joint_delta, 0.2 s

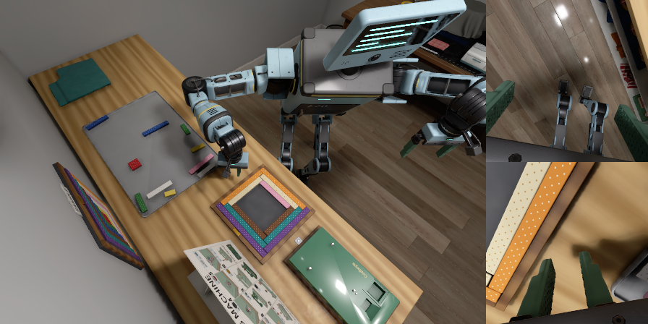R joints 106 82 -69 118 91 -95 38, 419 -426 62, 0 2 -100, -6 -100 -2, 28. L joints 156 37 -92 95 -61 105 -118, 478 182 295, 0 0 -100, 0 -100 0, 110. Torso joints 320. Base. Camera 925 -419 948, -53 3 -85, 2 100 3

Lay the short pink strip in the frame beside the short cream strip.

R487555504497508517534500 B500500500
